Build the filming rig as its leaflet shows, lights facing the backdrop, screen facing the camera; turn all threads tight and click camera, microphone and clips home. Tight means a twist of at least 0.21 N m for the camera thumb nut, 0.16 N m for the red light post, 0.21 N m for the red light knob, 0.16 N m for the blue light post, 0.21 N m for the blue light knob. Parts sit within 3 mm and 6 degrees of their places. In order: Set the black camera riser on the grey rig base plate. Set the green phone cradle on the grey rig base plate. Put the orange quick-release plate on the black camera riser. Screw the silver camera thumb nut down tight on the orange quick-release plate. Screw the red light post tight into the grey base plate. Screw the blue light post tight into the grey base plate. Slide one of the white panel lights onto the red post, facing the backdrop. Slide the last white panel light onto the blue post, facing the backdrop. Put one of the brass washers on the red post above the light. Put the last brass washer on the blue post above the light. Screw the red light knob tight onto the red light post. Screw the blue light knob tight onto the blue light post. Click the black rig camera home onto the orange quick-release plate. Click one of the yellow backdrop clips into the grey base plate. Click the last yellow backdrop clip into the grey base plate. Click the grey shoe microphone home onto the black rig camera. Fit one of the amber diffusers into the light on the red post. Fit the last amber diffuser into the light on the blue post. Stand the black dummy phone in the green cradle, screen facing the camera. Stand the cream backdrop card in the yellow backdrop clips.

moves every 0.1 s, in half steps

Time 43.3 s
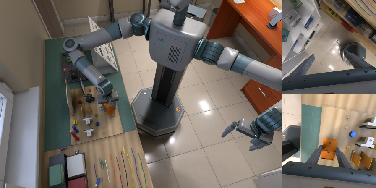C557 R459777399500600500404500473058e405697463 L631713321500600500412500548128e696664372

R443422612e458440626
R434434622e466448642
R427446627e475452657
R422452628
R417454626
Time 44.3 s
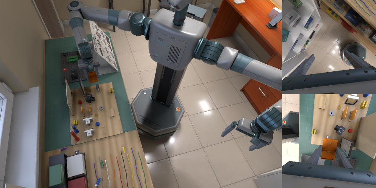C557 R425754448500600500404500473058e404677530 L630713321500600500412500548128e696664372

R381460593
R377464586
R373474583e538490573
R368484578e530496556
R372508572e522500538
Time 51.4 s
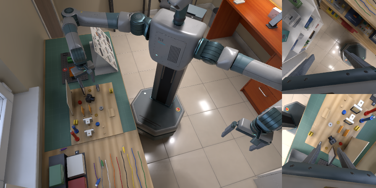C557 R424745425499600501419500441071e398677506 L630713321500600500412500548128e696663372

R595532395499478498500
R589550400499478498500
R575578417498482500500
R555606441498488500500
R533622465498492500500
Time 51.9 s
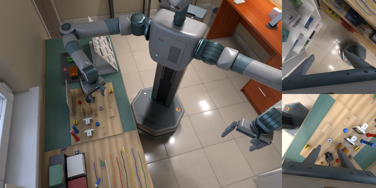C557 R442761404500600501429500430071e399684478 L631713321500600500412500548128e696664372

R516626485e513562472
R505612497e510548486
R499590504
R497560503
hold
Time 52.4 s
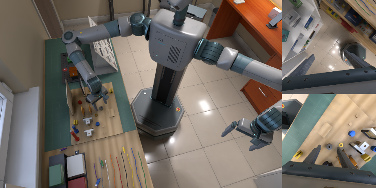C557 R443780403500600501430500429071e401694474 L631713321500600500412500548128e696664372

R500510502
hold
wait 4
R498498501
hold
hold
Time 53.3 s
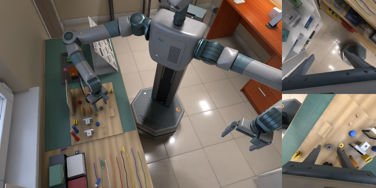C557 R443782403500600500430500429071e401695474 L631713321500600500412500548128e696664372

hold
R500498502500500500479
R500502502
R500512502
R500526502
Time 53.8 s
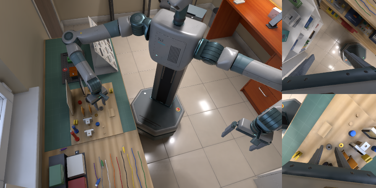C557 R443782403500600500430500429050e401695474 L631713321500600500412500548128e696664372

R500534502
R500536502
R500524502
R500512502
hold
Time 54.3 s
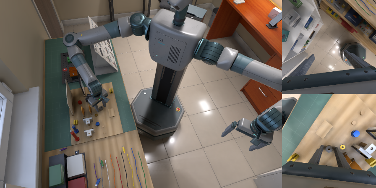C557 R443788403500600500430500429050e402698474 L631713321500600500412500548128e696664372

R500500502
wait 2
R500498502500500500460
R500498502500500500460
R500498502500500500460
R500498502498500500473
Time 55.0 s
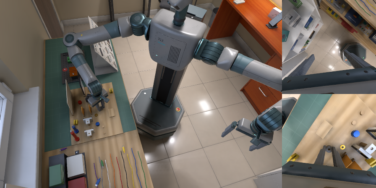C557 R443789403500600500430500429027e402698474 L631713321500600500412500548128e696664372

hold
hold
R501490504500500500500
R500476508
R500456527500492500500
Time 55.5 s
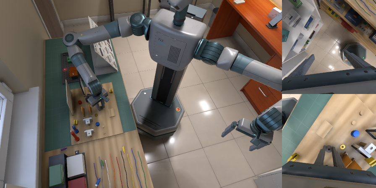C557 R443787403500600500430500429027e402698475 L631713321500600500412500548128e696664372

R497442555500480500500
R495438589500466500500
R493442617500456500500
R489448635502450500500
R481454641502444499500
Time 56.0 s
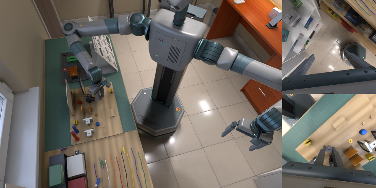C557 R442776418499600499446499416027e399690493 L631713321500600500412500548128e696664372

R473458642502440499500
R459458638502438499500
R444456631502436500500
R428452623502434500500
R411452608502432500500
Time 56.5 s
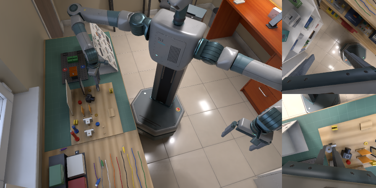C557 R433766450500600499493499400027e404680528 L630713321500600500412500548128e696664372

R394456592502432500500
R378460574500432500500
R367468557500434500500
R360478545500436502500e522492544
R358490536501438502500e508500518
